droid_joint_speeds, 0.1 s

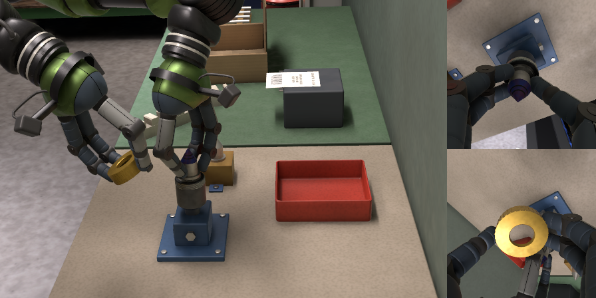R joints -29 -7 108 -39 -47 -120, 533 -33 180, 42 18 -89, -89 25 -38, 42, tips 0 -31 145, 12 28 146, -12 28 146. L joints -8 17 78 40 -96 91, 555 82 124, 0 1 -100, -20 -98 -1, 15, tips 0 16 144, 12 -16 146, -12 -16 146. Torso joints 809. Camera 998 -705 598, -39 80 -45, 91 42 -5

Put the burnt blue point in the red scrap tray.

[0.00, 0.00, 0.00, 0.00, 0.00, 0.00, 0.79, 0.000, 0.000, 0.000, 0.000, 0.000, 0.000, 0.000, 0.000, 0.000, 0.02, 0.04, 0.34, 0.04, -0.31, 0.24, 1.00, 0.000, 0.000, 0.000, 0.000, 0.000, 0.000, 0.000, 0.000, 0.000, 0.000]
